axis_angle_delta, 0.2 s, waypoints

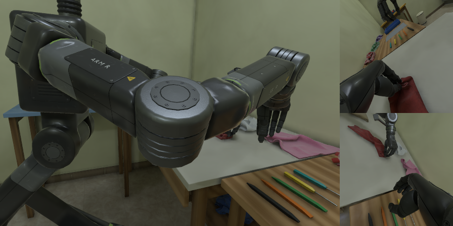R 569 -180 942, 0 0 -100, 53 85 0, 37, tips 15 21 124, 21 73 125, 4 73 125, -12 73 122, -28 75 109. L 616 123 826, 6 -18 -98, -34 92 -19, 0, tips 14 -38 125, 21 -52 126, 5 -51 126, -13 -47 121, -28 -49 109. Base. Camera 235 -663 1139, 13 96 -26, 99 -12 4

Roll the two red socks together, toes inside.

right position: 0.0 -0.1 0.0; rotation: -0.12 -0.14 0.98 0.3; gripper: 3.6; thumb: 0.0 0.0 0.0; index: 0.0 0.0 0.0; middle: 0.0 -0.1 0.0; ring: 0.0 -0.1 0.0; little: 0.0 0.0 0.0
left position: -0.2 0.2 0.4; rotation: -0.94 -0.34 -0.01 6.5; gripper: 0.0; thumb: 0.5 -3.5 -1.7; index: -0.2 2.2 -1.0; middle: 0.0 1.0 -0.6; ring: 0.0 0.0 0.0; little: 0.0 0.0 0.0
base: 0.1 0.0 0.0
